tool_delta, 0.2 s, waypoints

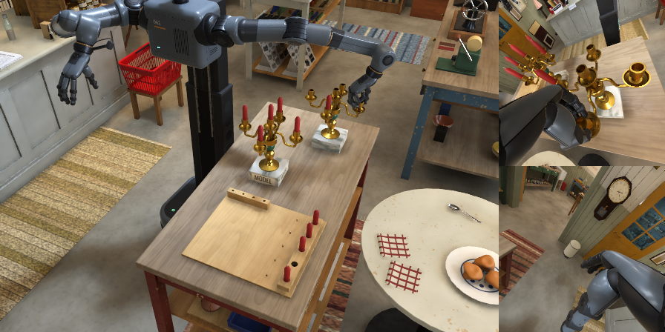R -575 781 1357, 0 100 0, -49 0 -87, 96, tips 17 -13 122, 29 106 123, 6 107 125, -18 107 121. L 456 964 1598, 24 97 7, 96 -25 15, 21, tips 16 -27 123, 25 -65 124, 6 -64 124, -13 -42 57. Base. Camera 1205, 0 63 78, 100 0 0

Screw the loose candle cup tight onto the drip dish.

R499500500t500500500 L501500500500487549485t500492498i500504499m500504499r500501500 B500500500
